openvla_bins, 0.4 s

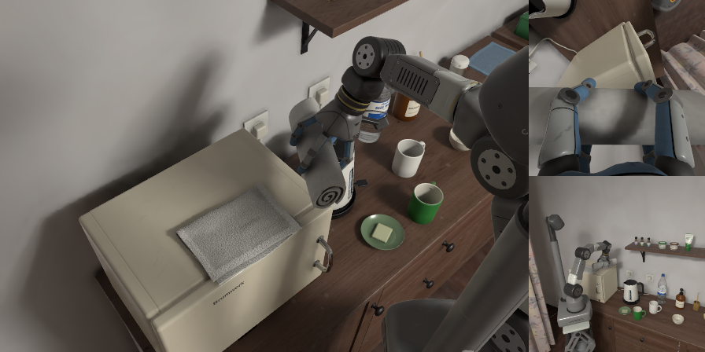R 102 -40 909, -38 68 63, -52 41 -75, 87, tips 0 -47 127, 40 0 125, 0 54 127, -51 0 127. Camera 1891, 0 -66 -75

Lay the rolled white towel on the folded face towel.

98 146 110 129 168 172 146 129 128 128 128 127 128 128 128 128 128 128 128
